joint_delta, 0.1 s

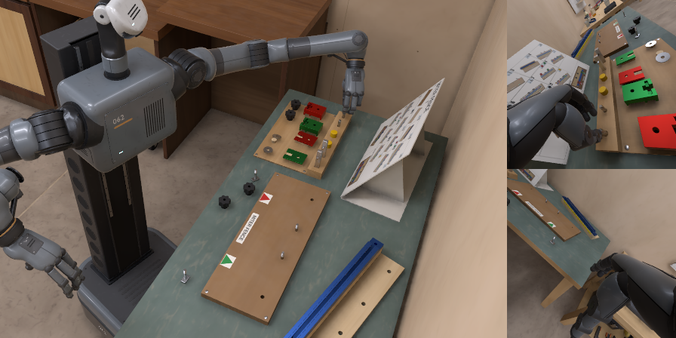R joints -49 63 69 139 103 -77 -9, 339 -420 183, 0 0 -100, 91 42 0, 96, tips 17 -13 122, 29 106 123, 6 107 125, -18 107 121. L joints 0 76 26 56 101 -98 -79, 371 698 67, 0 -2 -100, -70 72 -1, 26, tips 17 -26 123, 25 -68 125, 6 -68 124, -13 -40 67. Torso joints 627. Camera 1068 -648 1179, -45 55 -70, 74 67 6

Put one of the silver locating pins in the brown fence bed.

R500500500500500500501500t500500500i500500500m500500500r500500500 L500495497495497503492499t500500500i500500499m500500500r500500500
